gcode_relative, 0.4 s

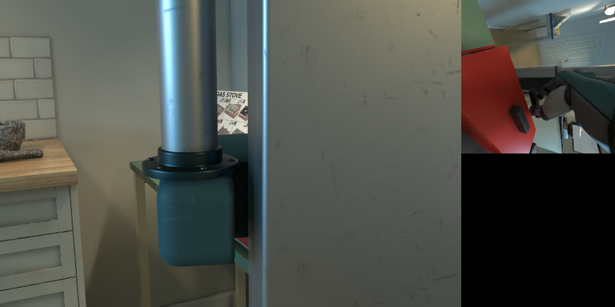R 404 -80 94, -26 55 -79, -93 -38 5, 0, tips 14 38 123, 16 60 125, 7 45 63. Base. Camera -496 174 383, 98 -9 -19, -9 -100 -1

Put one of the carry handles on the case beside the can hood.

G91 G1 X1.9 Y0.7 Z-0.3
